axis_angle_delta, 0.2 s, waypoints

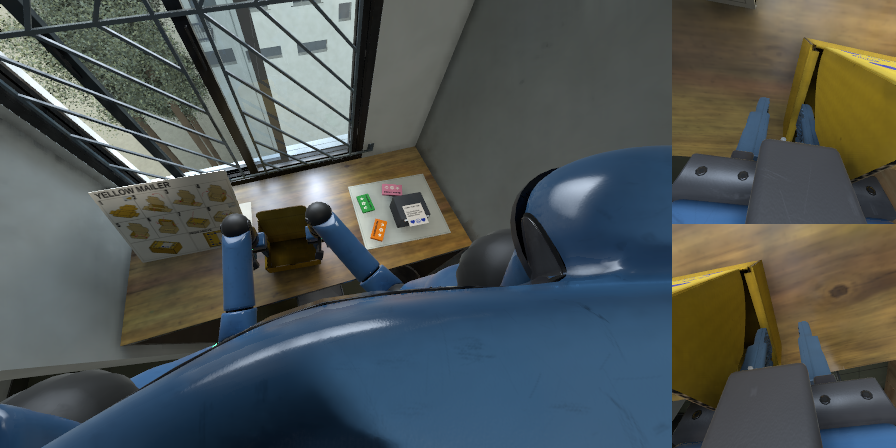R 402 -68 73, 1 1 -100, -13 -99 -1, 32. L 434 153 73, 0 -1 -100, -13 -99 1, 33. Base. Camera 87 -20 865, 43 -14 -89, -31 -95 0

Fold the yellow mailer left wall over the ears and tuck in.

right position: -1.4 -3.8 1.9; rotation: 0.38 -0.15 0.91 7.2; gripper: 7.2
left position: 0.0 0.8 1.0; rotation: 0.71 -0.24 -0.66 0.3; gripper: 3.2
base: 0.0 0.0 0.0
